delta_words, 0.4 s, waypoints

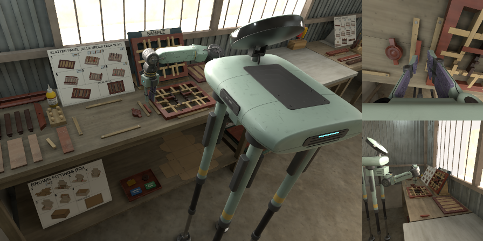R -91 783 1134, 0 100 0, 74 -1 67, 22. Base. Camera 861, 7 63 77, 99 -11 0

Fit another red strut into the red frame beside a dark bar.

R left 13 down 14 near 13 cw 7 B500500500
